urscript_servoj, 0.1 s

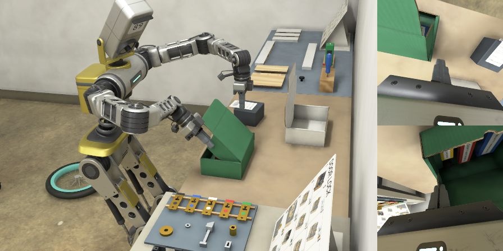R joints 99 43 -110 133 -141 81 105, 449 -142 137, 71 -3 -71, 8 100 4, 2. L joints 101 24 -96 75 -80 91 48, 523 116 182, 0 0 -100, 5 100 0, 0. Torso joints 377. Base. Camera 833 -1592 989, -27 85 -46, 96 28 -6
servoj([1.7306, 0.7574, -1.9281, 2.3201, -2.4528, 1.4082, 1.8288]) # right
rq_move(251) # right
servoj([1.7587, 0.4238, -1.6721, 1.3141, -1.3983, 1.5900, 0.8360]) # left
rq_move(255) # left
set_torso([0.377])
set_base([0.000, 0.000, 0.0000])

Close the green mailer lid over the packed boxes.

servoj([1.7276, 0.7584, -1.9298, 2.3192, -2.4585, 1.4039, 1.8305]) # right
rq_move(255) # right
servoj([1.7445, 0.3165, -1.6704, 1.2744, -1.3996, 1.5758, 0.9067]) # left
set_base([0.000, 0.000, -0.0004])
